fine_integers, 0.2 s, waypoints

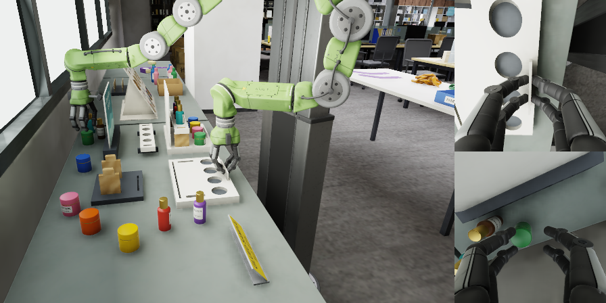R 564 -474 88, 0 0 -100, 59 81 0, 45, tips 18 -31 147, 18 30 147, -18 30 147, -18 -30 147. L 209 44 49, -2 -1 -100, -96 27 1, 0, tips 18 8 146, 18 -8 146, -18 -8 146, -18 8 146. Base. Camera 708 912 536, -46 -79 -39, -87 49 3
56401,-47393,8845,-9656,-29856,-14,4518,1842,-3073,14650,1842,3045,14653,-1842,3047,14653,-1842,-3046,14653,20948,4434,4855,18921,-24824,-40,0,1839,752,14568,1842,-830,14633,-1842,-838,14647,-1842,762,14619,0,0,0

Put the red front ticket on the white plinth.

56391,-47413,8842,-9656,-29856,-11,4564,1842,-3074,14707,1842,3041,14688,-1842,3040,14688,-1842,-3040,14688,21028,4477,4223,18925,-24831,-42,0,1841,305,14361,1842,-228,14400,-1842,-157,14353,-1842,153,14344,7,-1,1
